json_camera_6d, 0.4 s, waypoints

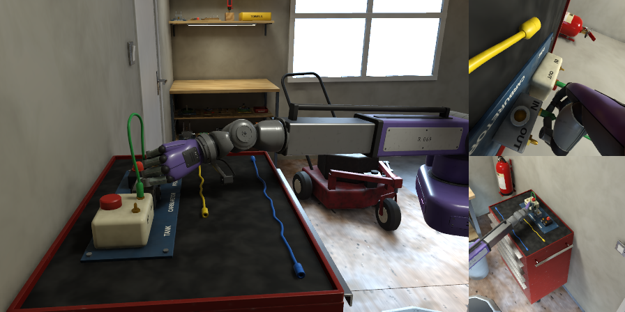R -195 48 809, -93 25 25, -19 24 -95, 0, tips 15 38 104, 19 58 104, 7 32 70, -8 28 64, -17 31 57. Camera 363, -1 -95 -31
{"arm": {"position": [-0.195, 0.048, 0.809], "rotation": [0.300, 0.938, 0.171, -0.193, 0.236, -0.952], "gripper": 0.000, "thumb": [0.015, 0.038, 0.104], "index": [0.019, 0.058, 0.104], "middle": [0.007, 0.032, 0.070], "ring": [-0.008, 0.028, 0.064], "little": [-0.017, 0.031, 0.057]}}

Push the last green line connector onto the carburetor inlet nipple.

{"arm": {"position": [-0.195, 0.046, 0.808], "rotation": [0.299, 0.937, 0.178, -0.190, 0.241, -0.952], "gripper": 0.000, "thumb": [0.019, 0.055, 0.092], "index": [0.023, 0.040, 0.090], "middle": [0.007, 0.032, 0.071], "ring": [-0.008, 0.029, 0.063], "little": [-0.017, 0.031, 0.057]}}
